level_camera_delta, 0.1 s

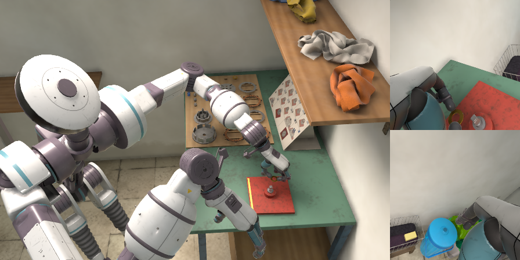R 84 893 507, 0 100 0, 75 0 -66, 119, tips 21 -14 152, 30 130 154, 6 130 155. L 303 1257 977, 1 100 -2, -92 2 38, 12, tips 24 -34 133, 26 -78 136, 9 -55 84. Base. Camera 1351, -3 69 72, 100 4 0

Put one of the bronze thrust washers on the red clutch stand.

R500500500t500500500 L499501498500500500497t500499499i501504499 B500500500
